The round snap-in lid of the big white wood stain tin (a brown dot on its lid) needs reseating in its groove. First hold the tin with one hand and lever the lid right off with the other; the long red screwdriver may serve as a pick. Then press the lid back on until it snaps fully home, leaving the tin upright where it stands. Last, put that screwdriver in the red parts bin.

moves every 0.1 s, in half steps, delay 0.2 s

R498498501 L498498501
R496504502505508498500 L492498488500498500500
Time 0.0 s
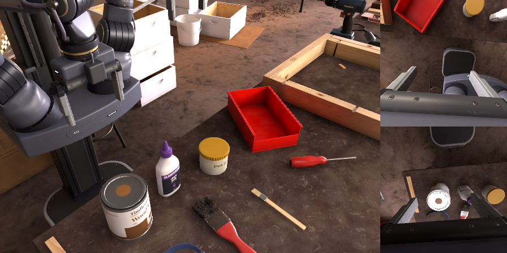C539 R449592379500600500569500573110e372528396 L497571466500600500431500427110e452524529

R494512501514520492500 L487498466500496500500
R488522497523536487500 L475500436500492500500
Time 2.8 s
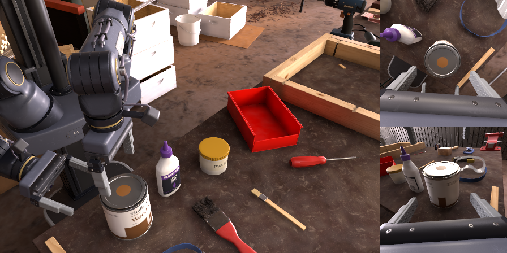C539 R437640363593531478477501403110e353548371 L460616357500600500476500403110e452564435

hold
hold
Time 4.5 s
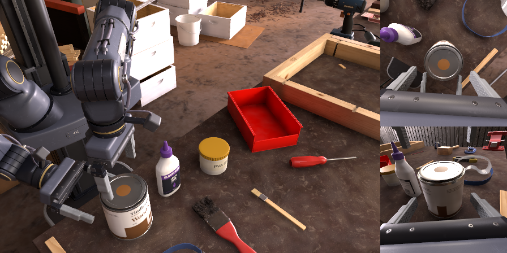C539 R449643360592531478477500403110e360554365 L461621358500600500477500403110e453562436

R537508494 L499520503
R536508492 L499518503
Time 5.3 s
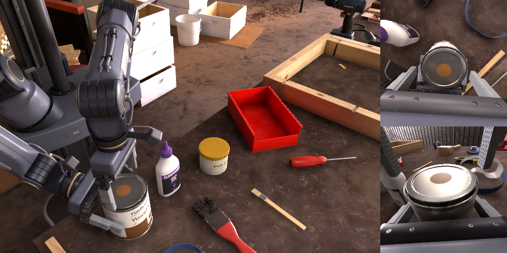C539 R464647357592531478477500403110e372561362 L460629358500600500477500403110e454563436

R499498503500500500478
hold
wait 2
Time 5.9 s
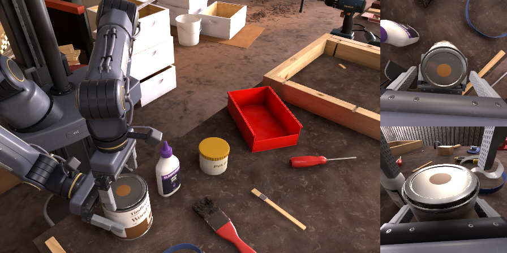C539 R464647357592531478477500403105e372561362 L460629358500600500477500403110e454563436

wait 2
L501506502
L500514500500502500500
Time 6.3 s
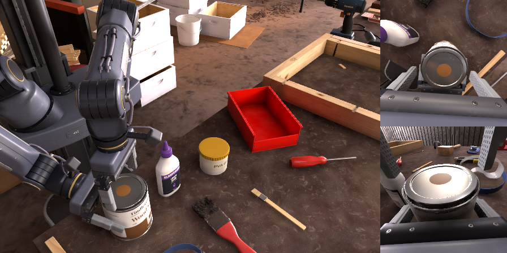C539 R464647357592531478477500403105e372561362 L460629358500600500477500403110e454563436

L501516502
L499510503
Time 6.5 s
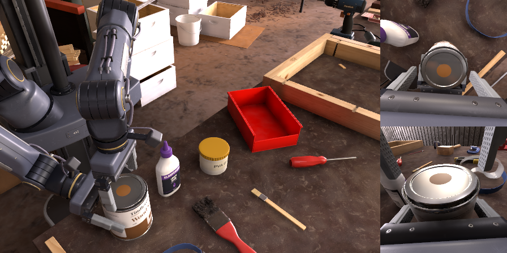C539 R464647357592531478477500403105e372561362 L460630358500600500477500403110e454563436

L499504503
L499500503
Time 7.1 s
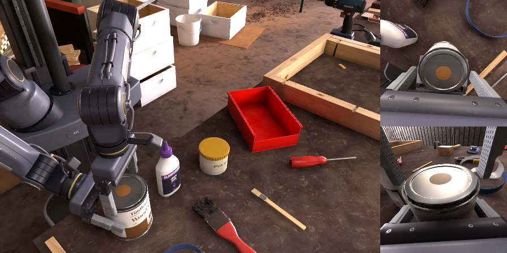C539 R464647357592531478477500403105e372561362 L460632358500600500476500403110e454564436

hold
hold
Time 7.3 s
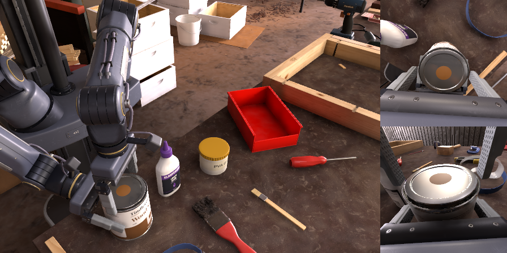C539 R464647357592531478477500403105e372561362 L460632358501600500477500403104e454564436

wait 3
R499500503 L500496504
R499504503 L501492508
L503490512
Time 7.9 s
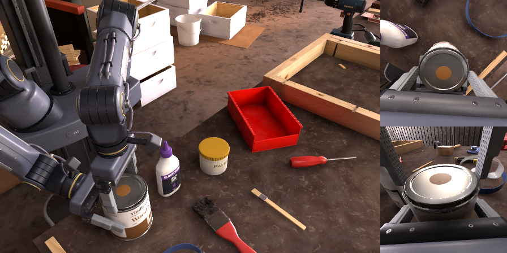C539 R464647357592531478477500403105e372561362 L460632358501600500476500403103e454564436

R499506503 L503488516498500501500
L505488520
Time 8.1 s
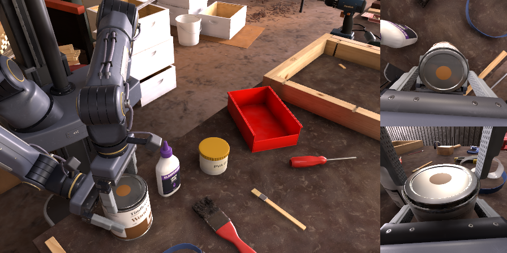C539 R464647357593531478477500403105e372561362 L460632358501600500476500403103e454564436

L505488522498500501500
L504496518
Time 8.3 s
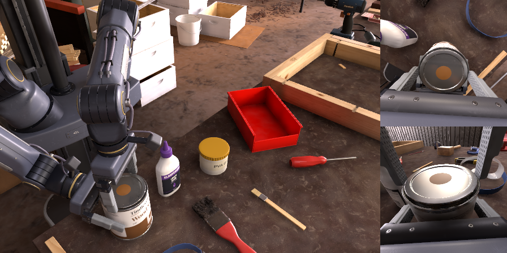C539 R464647357593531478477499403105e372561362 L460632358501600499477499403103e455562437

L502494514496500502500
L501492513496500502500
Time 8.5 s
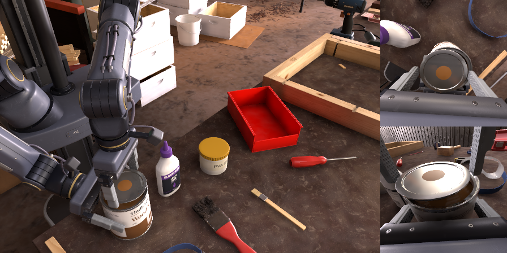C539 R464647357593530478477500403105e372561361 L461631361500600499477499403103e456559439

L501488508494500501500
L501480506492500501500
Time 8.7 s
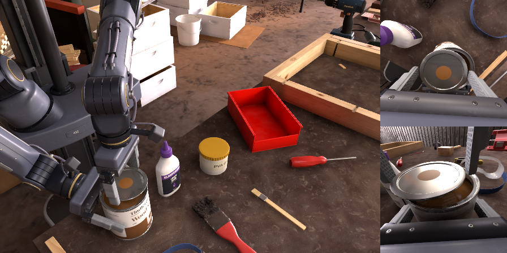C539 R464647357593530478477500403105e372561361 L461631362500600498477498403103e457558441

L501466502488500503500
R498504501 L499450498490500502500
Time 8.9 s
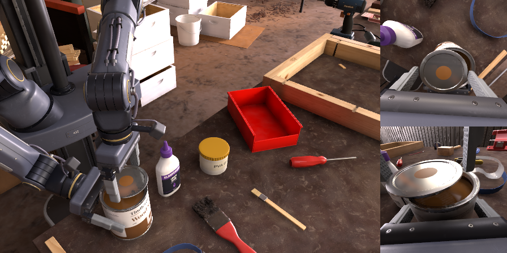C539 R464647357593530478477500403105e372562361 L461630363499600496477496403103e457556442

R498502501 L498442495492500501500
R498500501 L495438489498500501500
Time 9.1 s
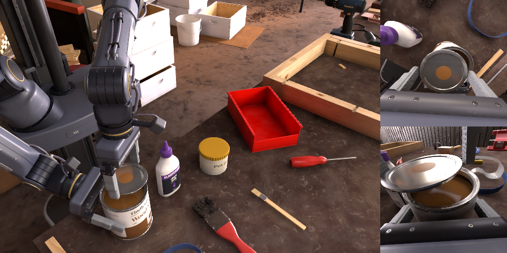C539 R464647357593530478477500403105e372562361 L461627363499600492477492403103e458553445

R500498500 L495446489
L496462491504500500500
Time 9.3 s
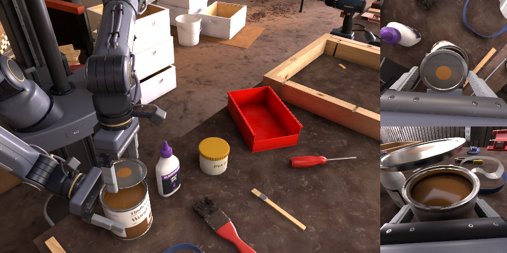C539 R464647357593530478477500403105e372562361 L461621362498599489477489403103e458551446

L498476495504500498500
L499488498
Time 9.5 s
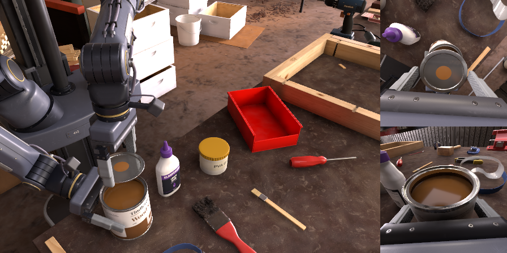C539 R464647357593530478477500403105e372561361 L461615361498599490477489403103e456552445

hold
L502498504500500500500
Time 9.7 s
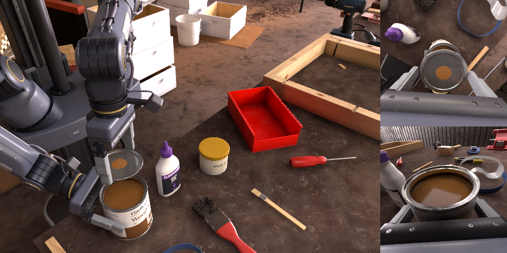C539 R464647357593531478477500403105e372561361 L461613360498600491477491403103e455553443

hold
hold
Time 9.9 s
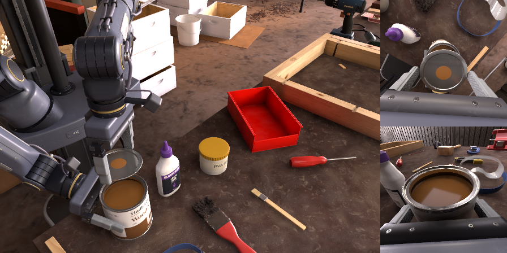C539 R464647357593531478477500403105e372561362 L461612359498600491477491403103e455554443

L498518501502500499500
L497538499506500499500
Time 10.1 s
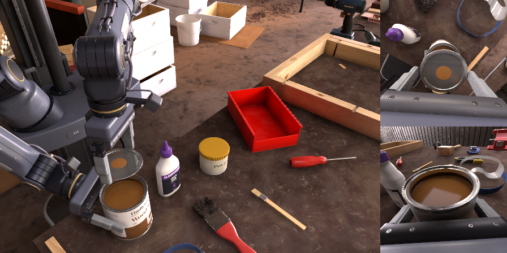C539 R464647357593531478477500403105e372561361 L461612359498600492477491403103e455554443

L498560496510500498500
L498568496510500498500
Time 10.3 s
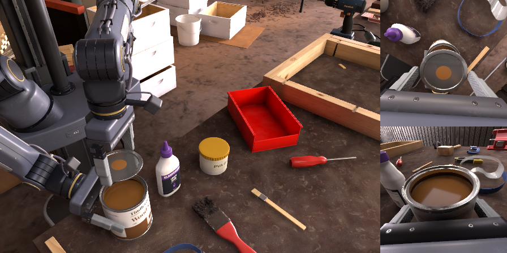C539 R464647357593531478477500403105e372561361 L461615359499600493477492403103e455554442

L499566498507500497500
L500554500505500498500
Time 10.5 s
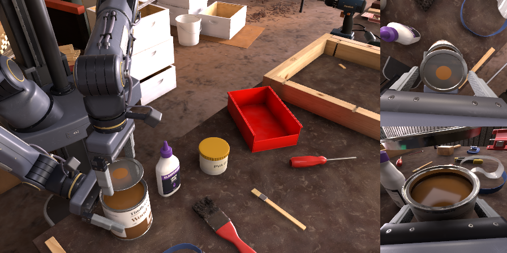C539 R464647357593531478477500403105e372561362 L460621358499600497477497403103e454558440

L501538502
L499524503500500500510
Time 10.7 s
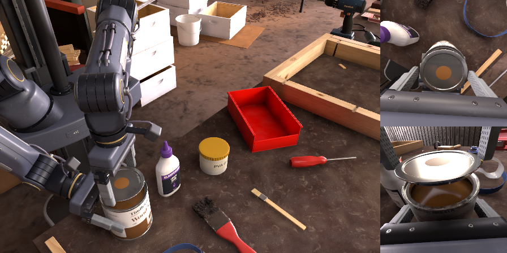C539 R464647357593531478477500403105e372561362 L460626358500600499477499403103e454561437

L499512503
hold
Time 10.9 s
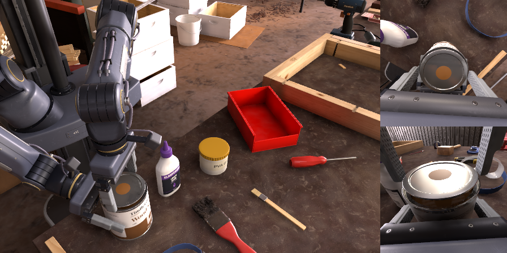C539 R464647357593531478477500403105e372561362 L460631358501600500477500403103e454564436

hold
hold
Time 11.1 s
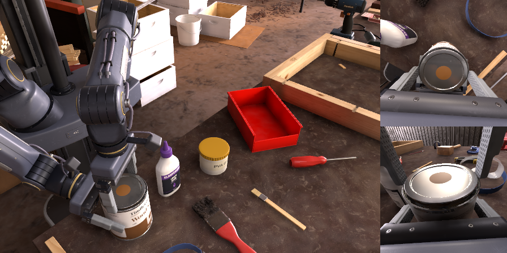C539 R464647357593531478477500403105e372561362 L460632358500600500477500403103e454564436

hold
hold
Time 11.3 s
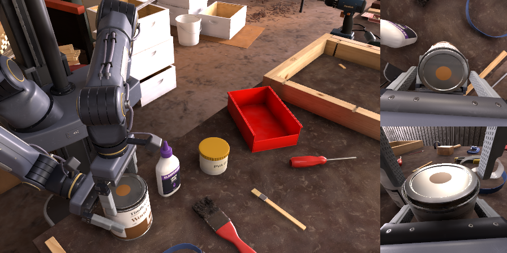C539 R464647357593531478477500403105e372561362 L460633358500600500477500403110e454564436

hold
L500492504
L500486504
L500486504
L501490502
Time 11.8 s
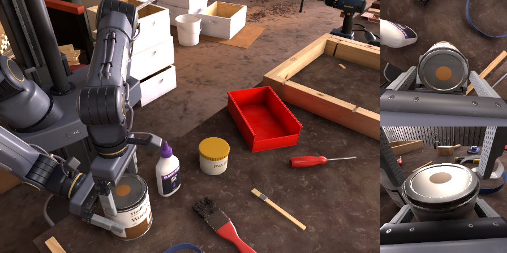C539 R464647357593531478477500403105e372561362 L460632358500600500477500403110e454564436

hold
hold
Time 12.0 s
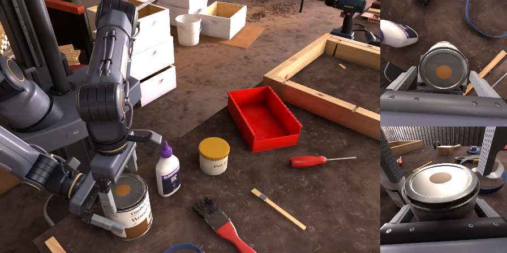C539 R464647357593531478477500403105e372561362 L460631358500600500477500403110e454563436

hold
L500498504500500500472
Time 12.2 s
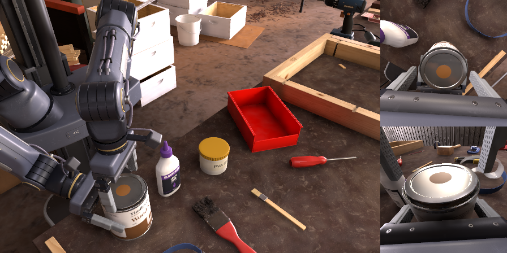C539 R464647357593531478477500403105e372561362 L460630358500600500477500403110e454563436

hold
hold
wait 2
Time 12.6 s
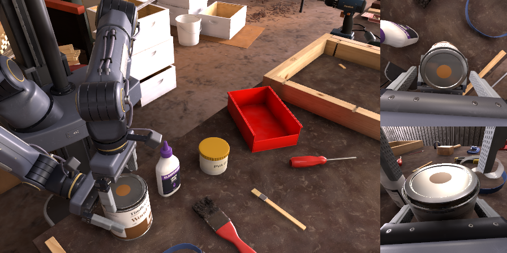C539 R464647357593531478477500403105e372561362 L460630358500600500477500403110e454563436

hold
hold
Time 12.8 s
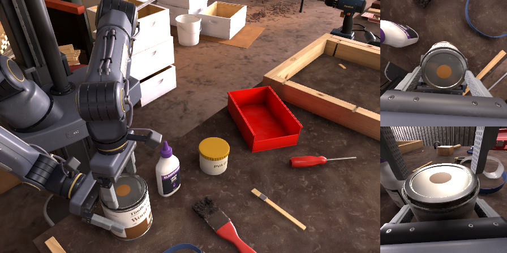C539 R464647357593531478477500403105e372561362 L460630358500600500477500403083e454563436

hold
L499502503
L499506503
L499510503
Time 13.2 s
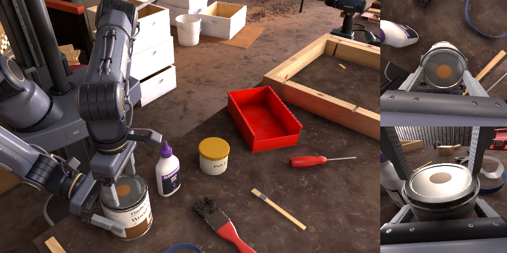C539 R464647357593531478477500403105e372561362 L460630358500600500477500403082e454563436

L502510504
L502514504
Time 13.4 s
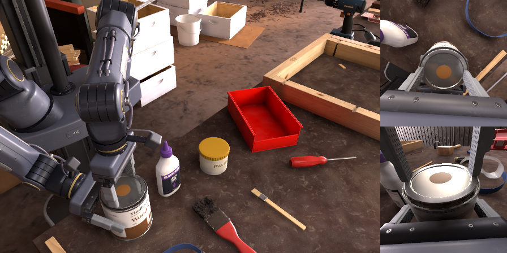C539 R464647357593531478477500403105e372561362 L460631358500600500477500403082e454563436

L502518504
L502524504
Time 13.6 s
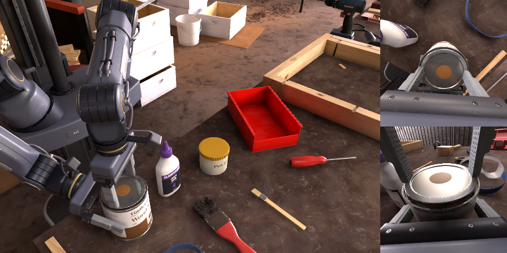C539 R464647357593531478477500403105e372561362 L460631358500600500477500403082e454563436

L500528504e511514495
L502530504
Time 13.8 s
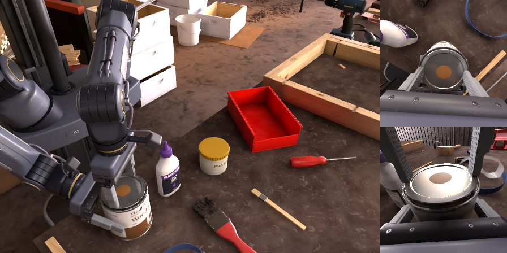C539 R464647357592531478477500403105e372561361 L460631358500600499477500403082e454564436

hold
hold
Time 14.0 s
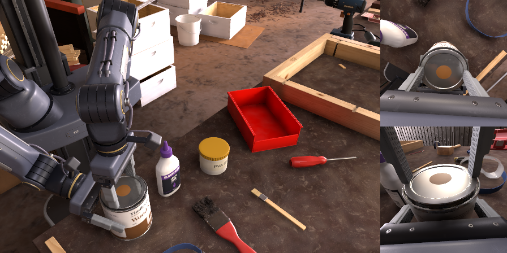C539 R464647357592531478477500403105e372561361 L460632358501600500477500403082e454564436

L502522504
R499498503500500500510 L502512504
L502502504
L502490504
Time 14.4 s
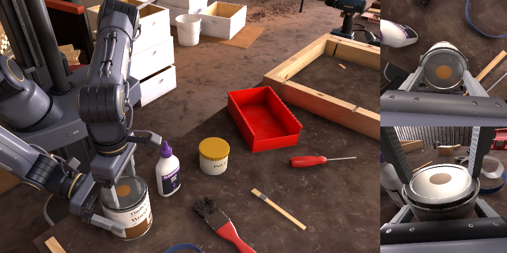C539 R464647357593531478477500403105e372561361 L460632358500600500477500403082e455564436

L502470504
L502448504500500500463
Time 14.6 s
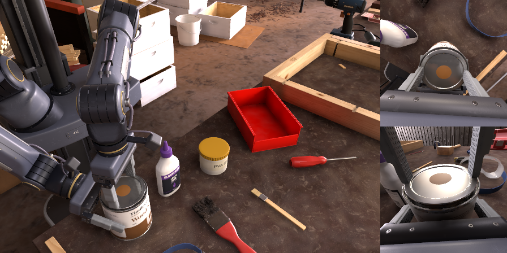C539 R464647357592531478477500403105e372561362 L460632358500600500476500403082e455564436

L508426507500498500500
L522416514499498498500
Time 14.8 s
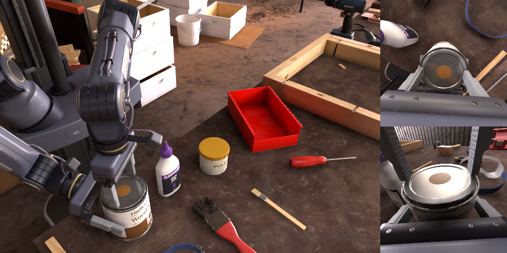C539 R464647357592531478477500403110e372561362 L461630358500600500477500403082e454564436

L548408522497496497500
R497498503 L570416532496494495500
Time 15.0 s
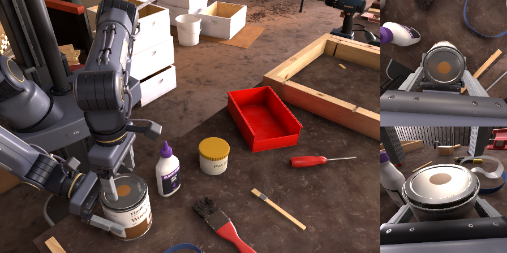C539 R464647357592531478477500403110e372561362 L461623358500600500477500403082e454563436

R484496507 L592436542495492494500
R466494511 L602456546496490491500
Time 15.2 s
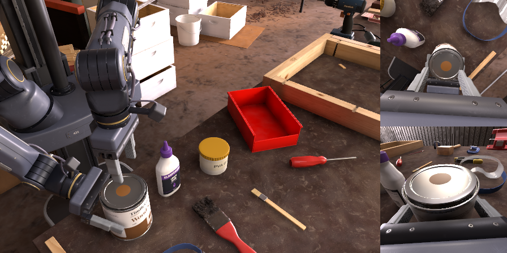C539 R464647357592531478477500403110e372561362 L465613360501600499478500402054e455560438

R448490515 L611474551496490491500
R438490517 L614490552494490492500
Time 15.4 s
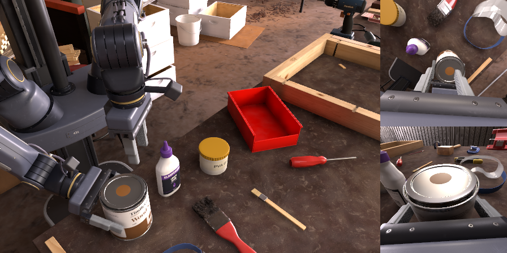C539 R463647357592531478477500403110e371560362 L474606363503600498481498402045e458556442

R433486517 L614506553494490492500
R436484518 L611516551493490490500
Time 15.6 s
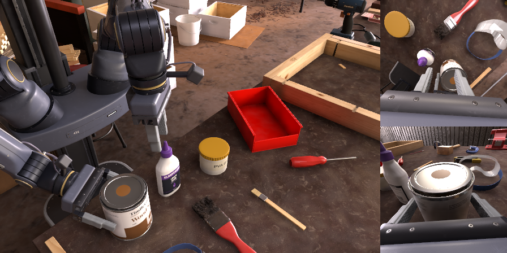C539 R458646359592531478477500403110e368559363 L485603368507600496484497401045e462553446

R436472518 L613526550495490489500
R442460518 L607530548494490492500
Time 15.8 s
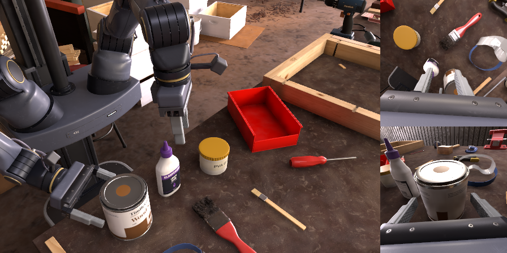C539 R451645360592531478477500403110e363557364 L497604373509599494488495401045e467551451

R443446515 L610536549494490492500
R449442514 L608536550494490492500
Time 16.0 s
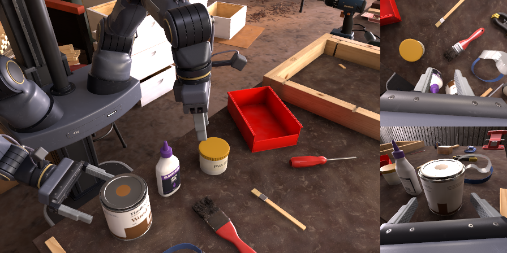C539 R445643362592531478477500403110e359553366 L508606378513599493491494401045e471549455

R462450513 L607540548496492491500
R474462510 L607542546496492491500
